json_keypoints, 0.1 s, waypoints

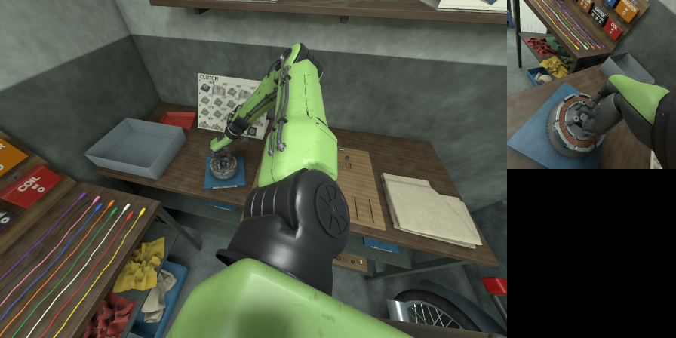R 418 -479 97, 0 0 -100, 84 54 0, 17, tips 15 24 124, 15 69 125, 7 43 75, -10 40 66. Base. Head -66 52. Camera 80 -69 681, 25 -56 -79, -91 -41 0
{"arm": {"points": [418.6, -478.7, 217.0, 402.8, -488.6, 97.0, 433.7, -468.7, 97.0], "thumb": [15.0, 24.4, 124.3], "index": [15.4, 69.0, 125.3], "middle": [6.7, 43.3, 74.6], "ring": [-9.9, 40.3, 66.1]}, "base": [0.0, 0.0, 0.000], "head": [-1.153, 0.909]}

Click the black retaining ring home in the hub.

{"arm": {"points": [418.7, -480.1, 209.6, 403.0, -488.9, 89.5, 433.8, -468.8, 89.7], "thumb": [15.0, 24.3, 124.3], "index": [15.3, 69.2, 125.3], "middle": [6.6, 43.3, 74.7], "ring": [-9.9, 40.3, 65.3]}, "head": [-1.146, 0.909]}
